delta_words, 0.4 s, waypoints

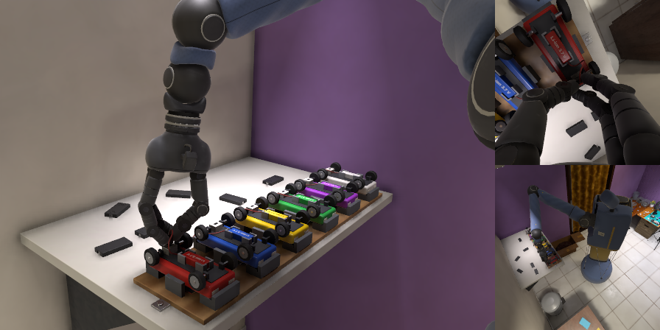R -125 346 678, -11 98 -15, -95 -14 -29, 0, tips 0 -8 175, 15 15 179, -15 0 174. Base. Camera 1231, 1 31 95, 100 -3 0

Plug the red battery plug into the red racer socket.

R down 10 tipaway 2 tipright 1t500529482i500469486m500486492 B500500499
